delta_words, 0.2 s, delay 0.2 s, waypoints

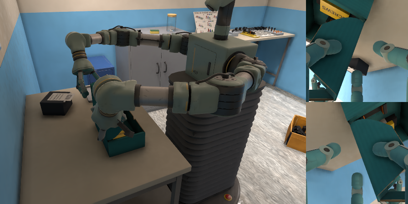R -265 438 827, 29 80 -52, 77 -52 -37, 52, tips 0 -34 146, 29 16 147, -29 17 146. L -150 439 594, -23 81 55, -18 52 -84, 51, tips 0 34 147, 30 -16 147, -29 -17 147. Base. Camera 602, 1 50 87, 100 -3 0

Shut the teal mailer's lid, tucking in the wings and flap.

R right 38 down 6 near 1 tipnear 8 tipleft 17 open 1t500500500i500501500m500500500 L right 22 down 6 away 31 tipnear 9 tipleft 17 open 1t500499500i500497500m500500500 B500501500
